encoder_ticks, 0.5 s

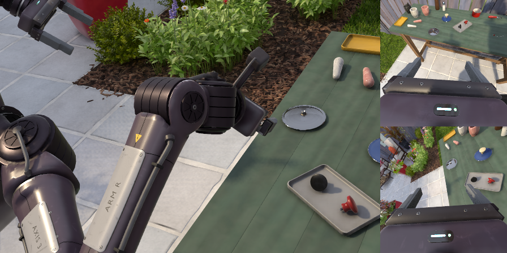R joints 106 135 -64 131 -66 28 -60, 339 -454 1125, 82 20 -54, -7 -90 -44, 110. L joints 90 54 -60 116 -61 17 -93, 478 25 1131, 26 -76 -59, -96 -25 -10, 110. Torso joints 654. Camera -381 -838 1662, 67 47 -57, 49 -86 -13
3254,3583,1315,3540,1293,2368,1367,110,3075,2659,1361,3371,1349,2238,985,110,654

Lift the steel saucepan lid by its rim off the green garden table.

3224,3489,1066,3541,1467,2132,1317,70,2922,2561,1324,3375,1517,2032,1165,70,653
